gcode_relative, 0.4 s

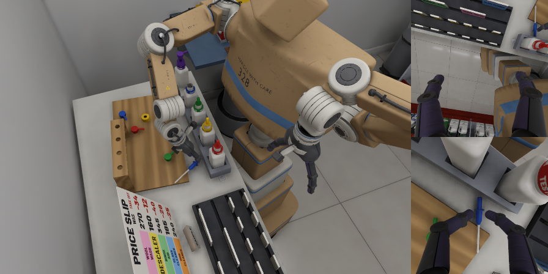R 320 -52 912, -30 10 -95, -22 96 17, 19, tips 0 -18 146, 0 18 146. L 220 270 1206, 0 0 -100, 0 -100 0, 126, tips 0 75 146, 0 -74 147. Base. Camera 608 442 1876, -32 -46 -83, -82 57 0

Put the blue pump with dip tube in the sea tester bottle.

T1 G91 G1 X-9.7 Y2.9 Z-34.7 A0.4 B0.0 C0.0 S10.5
T1 M100 (thumb) 0.0 5.3 -0.1
T1 M100 (index) 0.0 -5.1 0.3
